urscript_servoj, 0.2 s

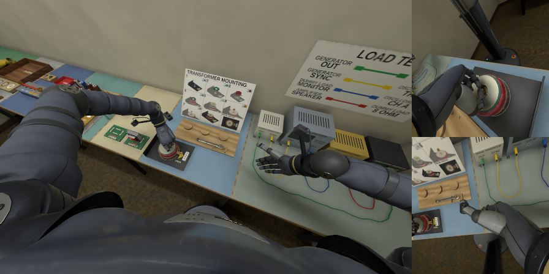R joints 53 75 -82 139 58 -51 125, 342 -149 228, -14 80 -58, 60 -40 -70, 30, tips 86 61 87, 21 106 124, 4 107 125, -13 107 121, -29 103 103. L joints 79 40 -127 69 -44 67 46, 440 283 65, 0 0 -100, 78 63 0, 3, tips 18 -34 106, 18 -57 108, 6 -45 62, -11 -42 56, -22 -42 51. Torso joints 857. Base. Head 10 57. Camera 118 11 735, 53 9 -84, 17 -99 0
servoj([0.9188, 1.3068, -1.4299, 2.4178, 1.0135, -0.8958, 2.1831]) # right
rq_move(175) # right
set_thumb([0.086, 0.061, 0.087]) # right
set_index([0.021, 0.106, 0.124]) # right
set_middle([0.004, 0.107, 0.125]) # right
set_ring([-0.013, 0.107, 0.121]) # right
set_little([-0.029, 0.103, 0.103]) # right
servoj([1.3717, 0.6987, -2.2161, 1.2018, -0.7727, 1.1717, 0.8019]) # left
rq_move(248) # left
set_thumb([0.018, -0.034, 0.106]) # left
set_index([0.018, -0.057, 0.108]) # left
set_middle([0.006, -0.045, 0.062]) # left
set_ring([-0.011, -0.042, 0.056]) # left
set_little([-0.022, -0.042, 0.051]) # left
set_torso([0.857])
set_base([0.000, 0.000, 0.0000])
set_head([0.1686, 1.0036])

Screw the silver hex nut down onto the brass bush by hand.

servoj([0.9194, 1.3061, -1.4296, 2.4172, 1.0146, -0.8965, 2.1828]) # right
set_little([-0.028, 0.104, 0.102]) # right
servoj([1.3687, 0.6966, -2.2139, 1.1971, -0.7693, 1.1685, 0.8030]) # left
rq_move(245) # left
set_thumb([0.018, -0.032, 0.106]) # left
set_index([0.018, -0.059, 0.108]) # left
set_middle([0.006, -0.045, 0.063]) # left
set_little([-0.021, -0.041, 0.052]) # left
set_base([0.000, 0.000, -0.0002])
set_head([0.1682, 1.0023])
